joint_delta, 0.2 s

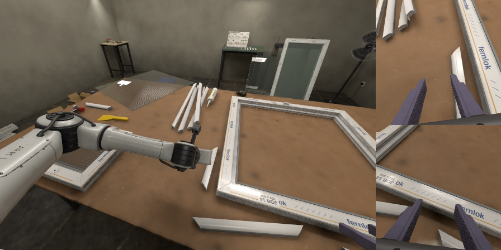R joints -30 39 32 135 -124 68 -5, 406 -369 125, 68 18 -71, 25 -97 0, 64. L joints 76 33 -100 109 -150 72 94, 560 102 85, 66 -3 -75, 4 -100 8, 48. Torso joints 390. Base. Head 17 38. Camera 153 26 572, 75 23 -61, 30 -96 0

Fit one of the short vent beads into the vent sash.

R500500500500501500500500 L481428483465451522496500 B500500500
